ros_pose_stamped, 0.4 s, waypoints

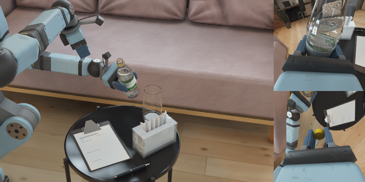R 525 140 854, 26 23 -94, 49 -87 -7, 30. L 659 269 656, 92 -40 0, -37 -85 -38, 61. Camera 986 -1052 1563, -18 80 -57, 98 22 0
right_pose: {position: {x: 0.5250, y: 0.1397, z: 0.8536}, orientation: {x: -0.954, y: -0.245, z: -0.156, w: 0.079}}
right_gripper: {position: 0.0302}
left_pose: {position: {x: 0.6586, y: 0.2687, z: 0.6562}, orientation: {x: 0.651, y: -0.275, z: 0.707, w: 0.010}}
left_gripper: {position: 0.0614}

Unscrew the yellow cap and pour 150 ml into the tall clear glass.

right_pose: {position: {x: 0.5243, y: 0.1395, z: 0.8535}, orientation: {x: -0.954, y: -0.245, z: -0.155, w: 0.078}}
right_gripper: {position: 0.0000}
left_pose: {position: {x: 0.7325, y: 0.3172, z: 0.6560}, orientation: {x: 0.612, y: -0.354, z: 0.699, w: -0.110}}
left_gripper: {position: 0.0512}
